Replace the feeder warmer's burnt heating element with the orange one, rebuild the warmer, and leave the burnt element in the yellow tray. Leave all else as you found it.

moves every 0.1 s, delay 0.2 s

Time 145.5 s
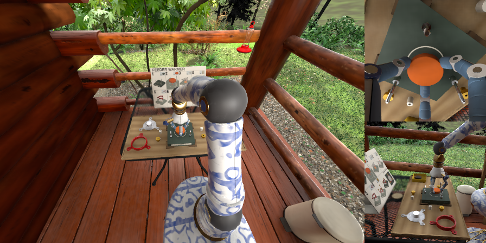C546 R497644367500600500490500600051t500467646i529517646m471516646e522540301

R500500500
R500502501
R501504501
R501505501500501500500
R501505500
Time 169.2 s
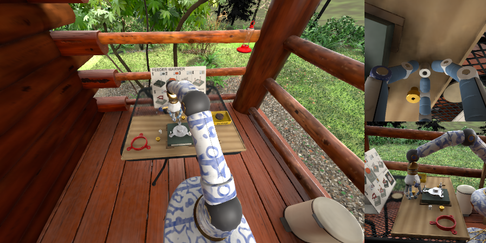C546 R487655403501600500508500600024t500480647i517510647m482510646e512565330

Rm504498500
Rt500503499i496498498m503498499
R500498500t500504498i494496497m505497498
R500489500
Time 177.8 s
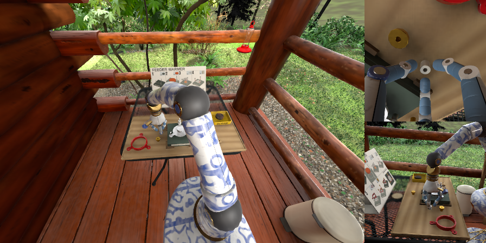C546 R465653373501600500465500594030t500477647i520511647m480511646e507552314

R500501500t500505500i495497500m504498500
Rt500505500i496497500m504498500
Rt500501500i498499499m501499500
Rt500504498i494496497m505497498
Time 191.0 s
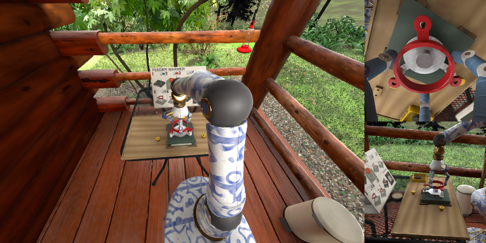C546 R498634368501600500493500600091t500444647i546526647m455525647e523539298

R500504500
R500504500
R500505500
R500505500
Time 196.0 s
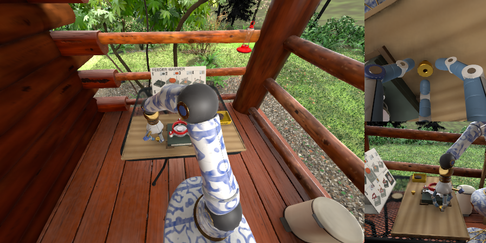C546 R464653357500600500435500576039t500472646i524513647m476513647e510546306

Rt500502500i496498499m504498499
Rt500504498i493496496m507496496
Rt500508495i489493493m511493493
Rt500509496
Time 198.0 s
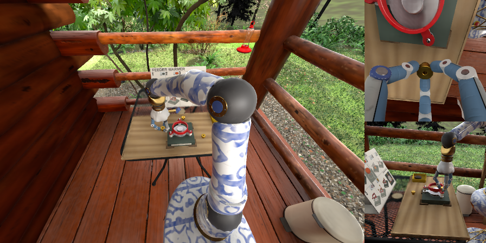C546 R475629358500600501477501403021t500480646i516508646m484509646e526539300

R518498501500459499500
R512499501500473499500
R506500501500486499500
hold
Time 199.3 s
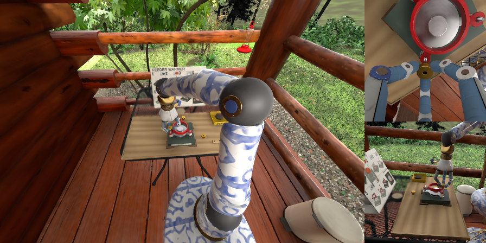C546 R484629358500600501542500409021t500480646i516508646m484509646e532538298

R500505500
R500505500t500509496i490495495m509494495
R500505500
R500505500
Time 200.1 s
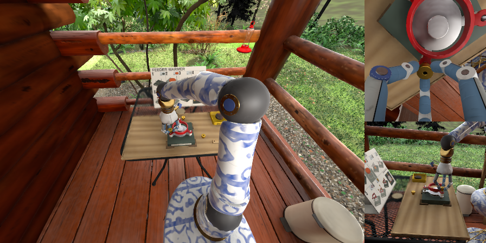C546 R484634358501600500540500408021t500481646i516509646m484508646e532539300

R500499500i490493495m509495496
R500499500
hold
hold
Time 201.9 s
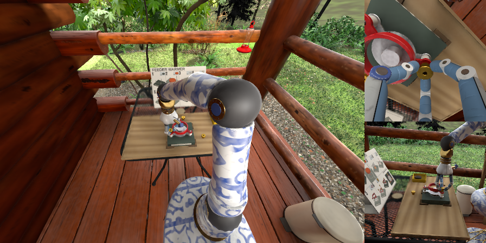C546 R484634358500600500400500499021t500481645i516508646m484509646e525538296

R500500500500561501500i490496496m509492495
R500499500501561501500
R500499500501560501500
R500500500500560501500
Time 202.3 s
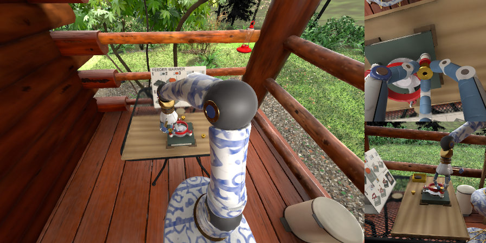C546 R484634358500600500429500570021t500481645i516508646m484510646e523538295

R501499499500560501500
R501499499500560501500i489497495m509491495
R500499499500561501500
R500499500500561501500
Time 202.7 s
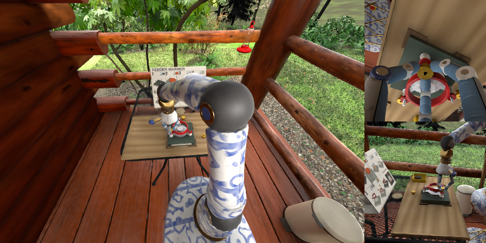C546 R484634358500600500521499598021t500482645i516508646m484510646e521537293

R501499500500560500500
R501499499500560500500
R501499499500560501500t500505498i493497497m506494497
R500499499501561501500t500501499i498499499m501499499
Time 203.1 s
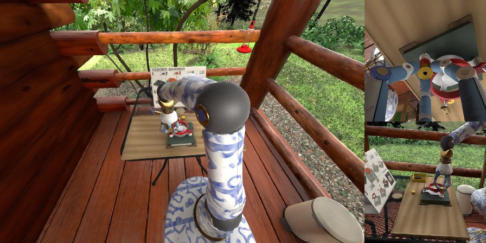C546 R484634358501600500589499545021t500482645i516509646m484510646e519537293

R500499499500546500500t500499500i500501500m499500500
R500498499500501500500t500499500i501501500m498501500
R500497499500460500500t500498500i500502500m498501500
R501498499500442499500i501501500m498501500
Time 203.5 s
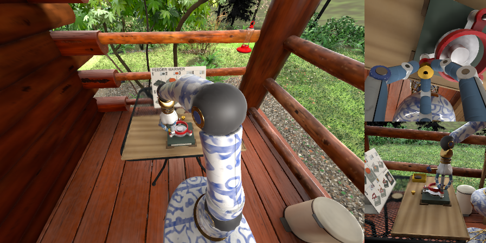C546 R484634358500600500600500494024t500480646i518509647m483510646e518537292

R500499500500439499500i500501499
R500500500500440499500i500500499
R500500500500440499500t500501500
R500500500499439499500
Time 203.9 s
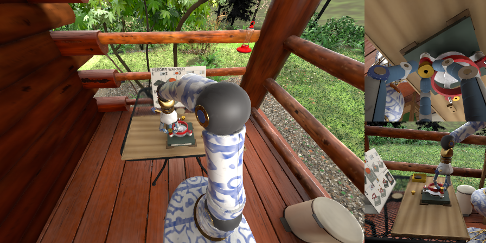C546 R484634358501600501576499565027t500479646i519511646m481511646e519537292

R500500501499439499500
R501500501500440500500
R500500500500440500500t500499500i501500500m499501500
R500499500500440499500
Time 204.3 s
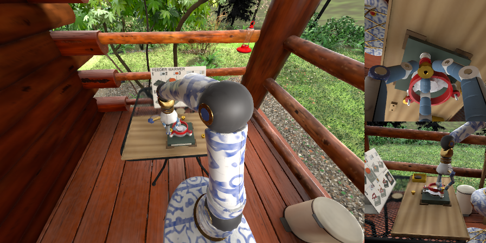C546 R484634358500600501486499599027t500479646i519511646m481511646e521537294

R500500500499440499500t500498500i502501500
R500500500499440499500t500498501
R500500500500440499500t500498501i501501501m499500500
R500500500500439499500
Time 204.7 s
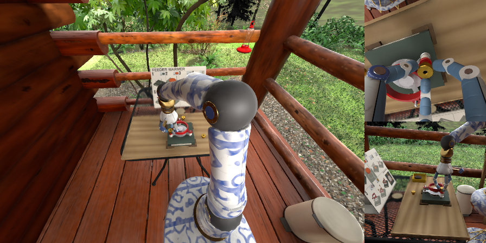C546 R484634358500600500420500560029t500478646i520511646m480512646e523537294

R500500500500439499500
R500500500500440499500
R501499500500440499500
R500499500499440499500e509501506
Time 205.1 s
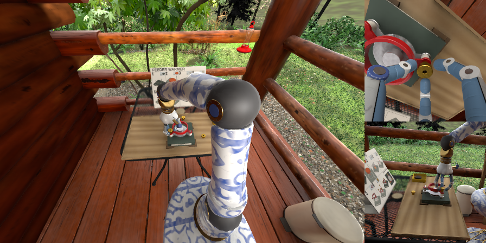C546 R484634358501600501403501475031t500477646i521512647m479512646e525538296

R500500500499440499500
R500501500500440499500
R500502500500440500500t500504500i496498500m503498500
R500501500500440500500t500505500i495497500m504498500
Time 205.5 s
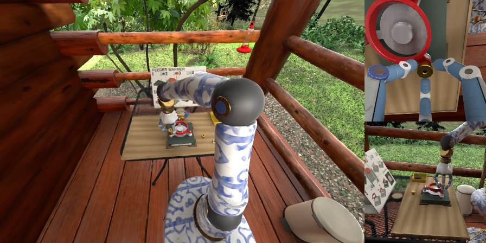C546 R484634358501600500469501405031t500477646i521512647m479512646e529538298

R501500500500447499500m504498500
R500500499500469499500t500505500i495497499m504498500
R500500500500490500500t500499500i499499500m504498500
Rt500502499i497498499m502499499
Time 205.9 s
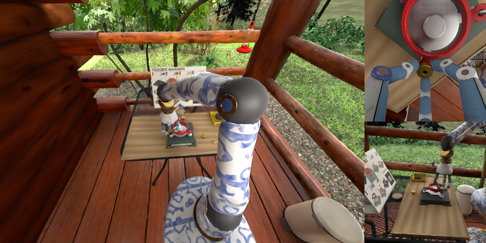C546 R484634358501600501537500407024t500480647i517510647m482510647e531539300

Rt500506497i493495496m506496497
R500500500500508500500t500509496i489493494m509495495
R500500500500530501500t500508497i491493495m508495496
R500500500500550501500i491494496
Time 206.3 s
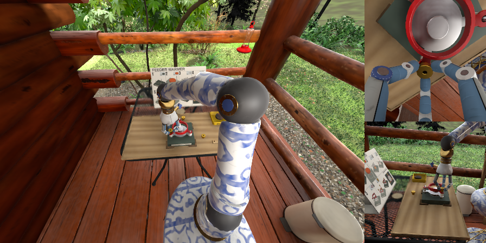C546 R484634358501600501539500408022t500481647i516510647m484510646e531539300

R500499500500559501500t500508497i490494495
R500499500500560500500t500509496i489493494m509493495
R500499500500560500500t500510496i488493494m510493495
R500499500500561501500i488492494
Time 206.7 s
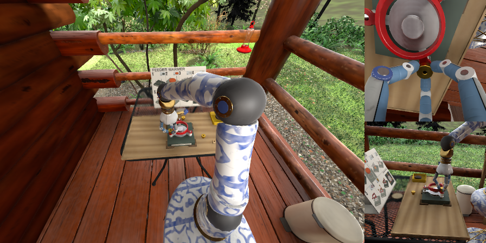C546 R484634358500600500468500405021t500481646i515509647m484510646e529538298

R500499500501561501500
R501499500500560501500
R501499500500560501500m510492494
R500499500500560500500
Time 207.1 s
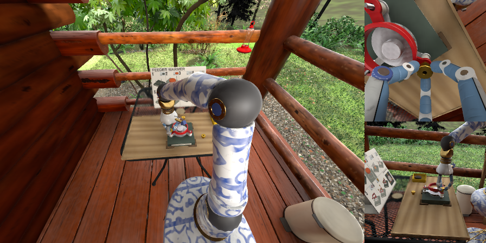C546 R484634358500600501406501466021t500481647i515509646m484510646e526538297

R500499499500561500500
R501499499500561501500
R501499499501560501500
R501499499501560501500
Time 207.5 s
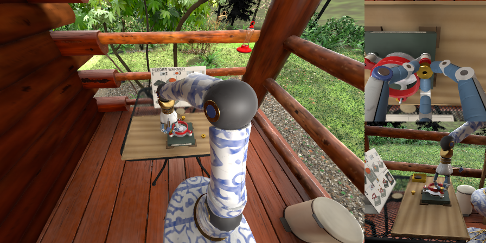C546 R484634358501600500421500562021t500482646i515510647m484510646e523538295

R500499499500560501500
R500499499500561501500
R500499499500561501500
R500499499500560501500
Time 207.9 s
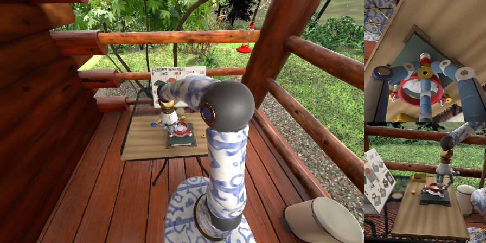C546 R484634358501600500487500599021t500482646i515510647m484510646e521537294

R500499499500560501500
R500499499500560500500
R500499499500560500500
R500499499501560501500t500506498i492494496m506494497
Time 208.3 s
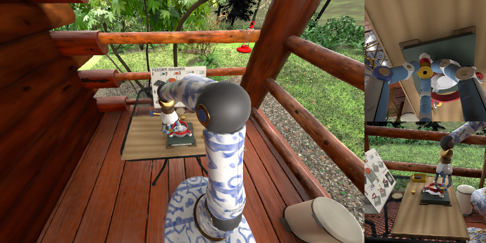C546 R484634358500600500570500572021t500482646i515510647m485510646e520537293

R500499499501561501500t500501499i498499499m501499499
R500499499500546500500t500499500i500501500m499500500
R499498499500501500500t500499500i501501500m498501500
R500498500500460500500t500498500i501501500m498501500
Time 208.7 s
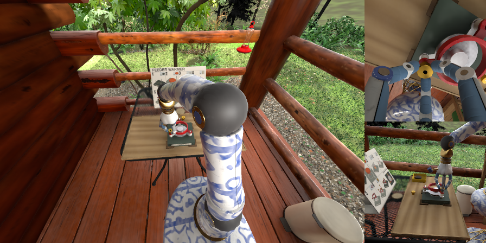C546 R484634358500600500600500492022t500481647i517510647m484511646e518537292

R500499500500442499500t500498500i502501500m498501500
R500500500500439499500t500496499i503501499m498501500
R500500500500439499500
R500499500500440499500t500498500m498500500
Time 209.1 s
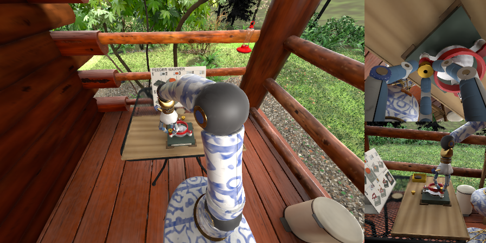C546 R484634358501600501583499556028t500478647i519512647m482512646e519537292

R500500500499440499500i501500500
R500500500499439499500
R500500500499439499500m499500500
R500499500500440499500
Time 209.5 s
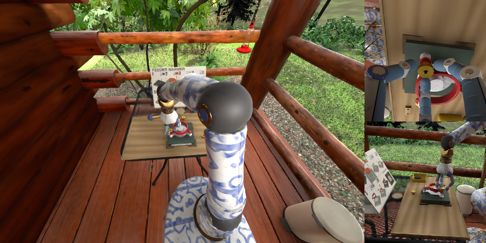C546 R484634358501600500508499600032t500476647i521512647m480512646e521537293

R500500500500440500500
R500500500499440499500
R500500500499440499500
R500500500500440499500
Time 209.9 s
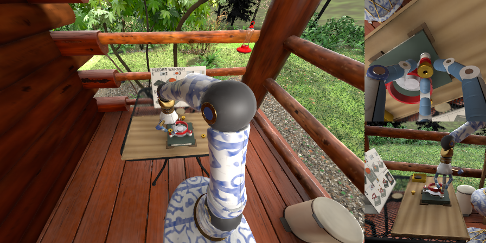C546 R484634358500600501435500576032t500476647i521512647m480512646e522537294

R500500500500439499500
R500500500500439499500
R500500500499440499500
R500499500499440499500e509502505
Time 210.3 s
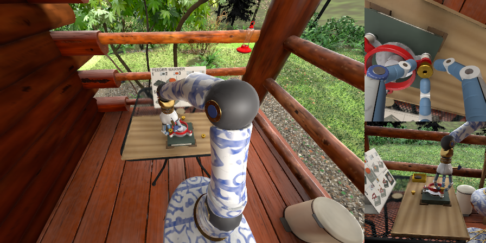C546 R484634358501600501400501497032t500476647i521512647m480512646e524537295

R500499500500440499500
R501500500500440500500
R500501500500440500500
R500502500500440499500t500504500i496497500m503498500
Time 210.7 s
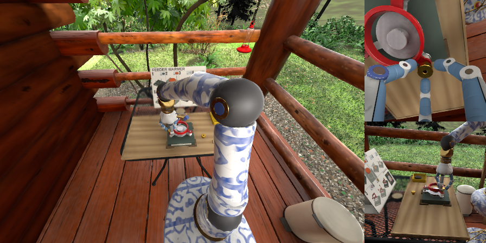C546 R484634358501600500449501414032t500476647i521512647m480512646e528538297

R500501500500440499500t500505500m504498500
R500500500500447499500t500505500i495497500
R500500500500469500500t500505500i495497500m504498500
Rt500500499m504498500
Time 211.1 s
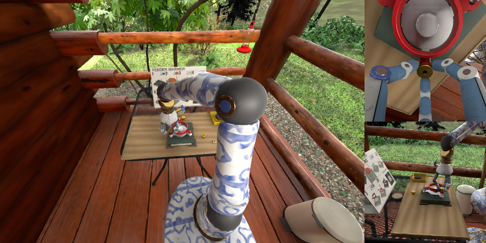C546 R484634358501600501524500403025t500479647i518510647m482510646e530539299

Rt500504498i496497497m503498498
Rt500508496i491494495m507496496
R500500500500507500500t500512495i487492492m511494493
R500500500500530500500m511494494
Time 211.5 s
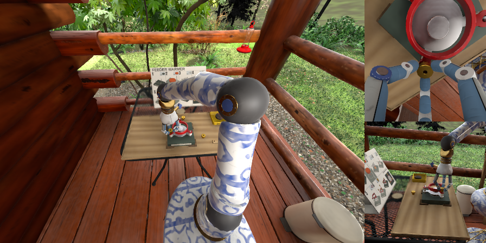C546 R484634358500600501540501408022t500480647i516509647m484509646e531539300

R500499500500551500500
R500499500500559501500t500510496m510494495
R500499500500560501500
R500499499500560501500
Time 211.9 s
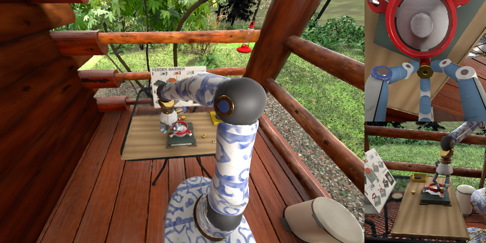C546 R484634358501600500479500402021t500481646i516509646m485509646e529538298

R500499499500560501500
R500499499500561501500
R500499500500561500500
R500499499500560500500
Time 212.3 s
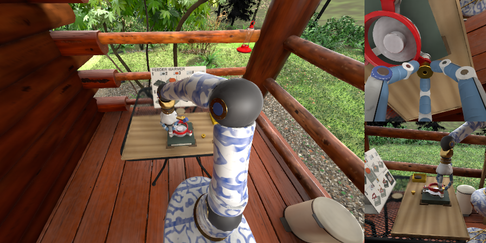C546 R484634358500600500416500446021t500481646i516508646m484509646e526538297

R500499499500560501500
R500499499500561501500
R500499500500561501500
R500499500501560501500
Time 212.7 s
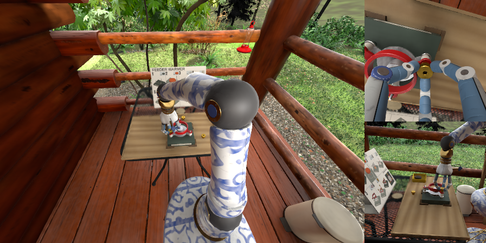C546 R484634358501600500405500532021t500481646i516509646m484509646e524538295

R500499500501560501500
R500499499500560501500
R500499500500560501500
R500499500500561501500
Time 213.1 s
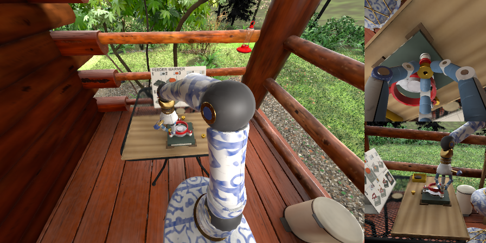C546 R484634358501600500466500594021t500481646i516509646m484510646e522537294

R500499500500561501500
R500499499501560500500
R500499499501560500500
R500499500500560501500
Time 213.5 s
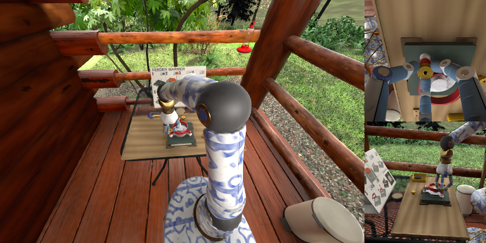C546 R484634358500600500552500585021t500481646i516509646m484510646e520537293

R500499500500560501500t500506497i492496496m507495496
R500499499501561501500t500501499i498499499m502499499
R500499499501546500500t500499500i501500500m499500500
R501498500500501500500t500499500i501501500m498501500
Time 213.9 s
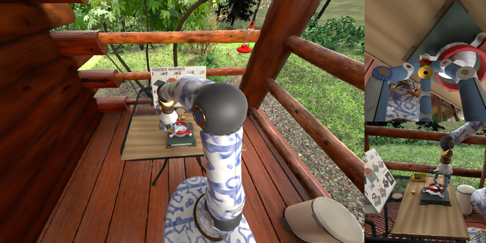C546 R484634358501600500599499513021t500481646i516509646m485510646e518537292

R500497500500460499500t500498500i501501500m497501500
R500498500500442499500t500498500i501501500
R500499500500439499500t500497500i502501500m498501500
R501500500499439499500t500498500
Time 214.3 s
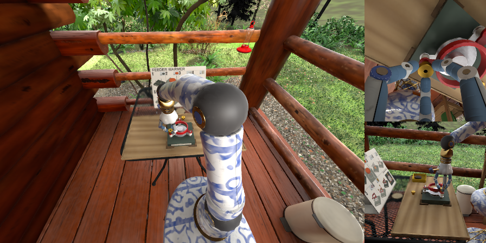C546 R484634358501600501597499525026t500479646i519510647m482511646e518537292

R500500500499440499500
R500500500499440500500i501501500m499500500
R500500500500440500500t500499500
R500500500500439499500
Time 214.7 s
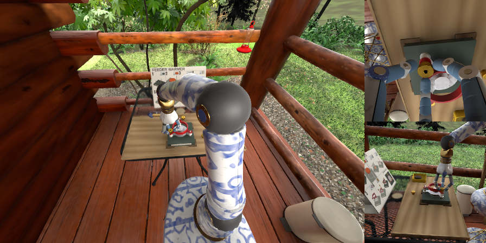C546 R484634358501600500541499591030t500477646i520511647m481512646e519537293

R500500500500439499500m499500500
R500500500499440499500
R501499500499440499500
R500500500500440499500
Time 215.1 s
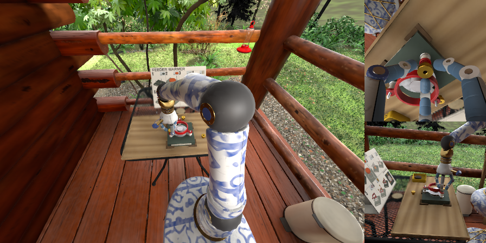C546 R484634358501600501454500589031t500476646i521512647m480512646e521537294

R500500500500440500500
R500500500500440499500
R501500500500440499500
R500500500499440499500
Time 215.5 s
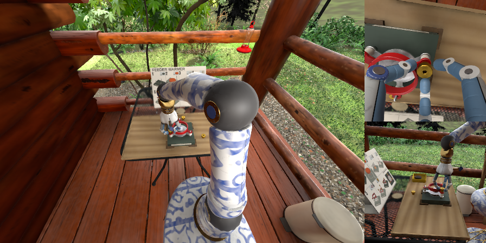C546 R484634358500600501402500520032t500476646i521512647m480512646e523537295

R500500500499439499500
R500500500500439499500e509501505
R500500500500440499500
R500500500500440499500
